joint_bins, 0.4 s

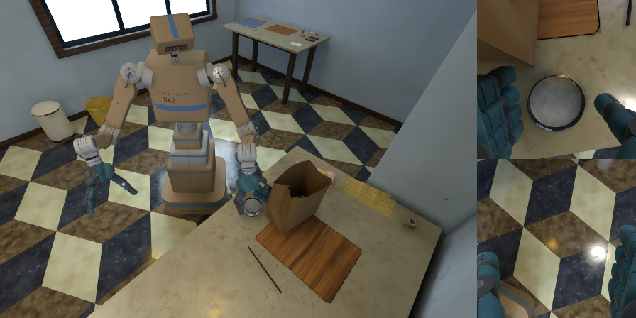R joints 36 26 97 38 -99 84, 647 -251 48, 39 24 -89, 42 -90 -6, 156, tips 0 -96 181, 43 93 184, 14 93 184, -14 93 184, -43 93 184. L joints 47 32 78 -157 105 -47, 682 400 61, 26 13 -96, 63 -78 6, 104, tips 0 67 180, 43 -63 183, 14 -63 183, -14 -63 183, -43 -63 183. Torso joints 378. Camera 1305 305 972, -71 3 -71, 1 100 3

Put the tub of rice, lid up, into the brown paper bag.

128 128 128 128 128 128 255 128 128 128 128 128 128 128 128 128 128 128 128 128 128 128 123 126 130 126 123 135 168 128 128 128 128 128 128 128 128 128 128 128 128 128 128 128 128
